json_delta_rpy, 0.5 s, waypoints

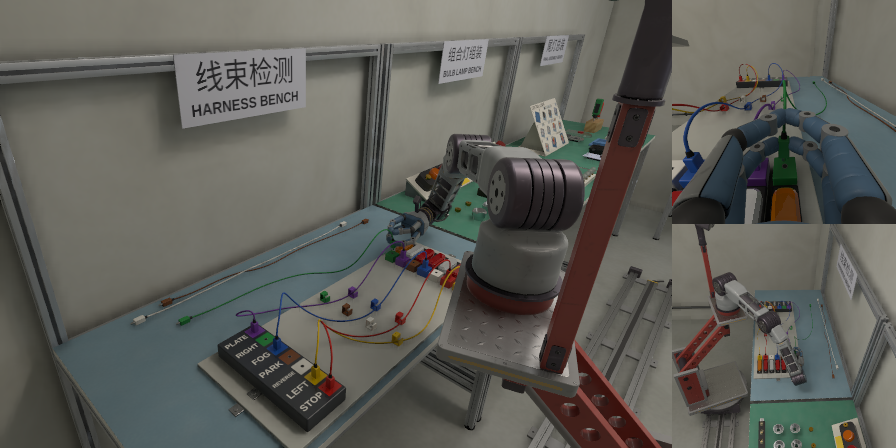R 505 -409 893, 35 93 -10, 94 -35 -1, 0, tips 19 -2 146, 18 6 146, -18 11 145, -18 -12 145. Base. Camera 236 792 1527, 33 -84 -44, -93 -38 3

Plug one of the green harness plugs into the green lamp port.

{"arm": {"position": {"x": 0.7, "y": 0.7, "z": -11.8}, "thumb": {"thumb_x": 0.1, "thumb_y": 41.2, "thumb_z": -36.7}, "index": {"index_x": 0.0, "index_y": -54.2, "index_z": -57.1}, "middle": {"middle_x": 0.0, "middle_y": -52.0, "middle_z": -50.0}, "ring": {"ring_x": 0.0, "ring_y": 52.3, "ring_z": -49.5}}, "base": {"forward": 0.1, "left": 0.0, "turn_left": 0.0}}
